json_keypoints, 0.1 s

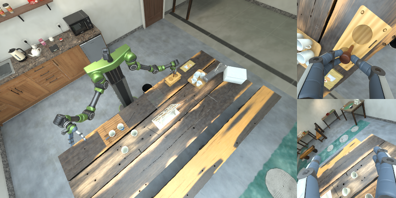R 579 -655 826, 84 -20 -51, -42 -83 -37, 126, tips 0 -75 146, 12 74 147, -12 74 147. L 283 822 210, 24 14 -96, -83 -49 -27, 18, tips 0 17 144, 12 -17 146, -12 -19 147. Base. Camera 1106 -255 1850, -39 25 -89, 63 77 -6
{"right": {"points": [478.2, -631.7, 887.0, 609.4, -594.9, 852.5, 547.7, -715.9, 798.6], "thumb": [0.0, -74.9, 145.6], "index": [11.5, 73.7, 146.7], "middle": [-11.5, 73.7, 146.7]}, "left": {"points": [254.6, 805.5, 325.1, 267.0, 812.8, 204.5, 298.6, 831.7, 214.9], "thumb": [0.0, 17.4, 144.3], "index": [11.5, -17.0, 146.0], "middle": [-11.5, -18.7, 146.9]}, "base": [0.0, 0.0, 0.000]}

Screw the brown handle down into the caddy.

{"right": {"points": [478.0, -632.6, 886.7, 609.1, -595.8, 852.2, 547.5, -716.7, 798.2], "thumb": [0.0, -74.8, 145.6], "index": [11.5, 73.6, 146.8], "middle": [-11.5, 73.6, 146.8]}, "left": {"points": [250.2, 810.7, 321.8, 271.1, 818.8, 203.3, 292.1, 827.2, 209.9], "thumb": [0.0, 2.5, 138.3], "index": [11.5, -5.0, 142.0], "middle": [-11.5, -3.7, 140.9]}, "base": [-0.1, 0.1, 0.000]}
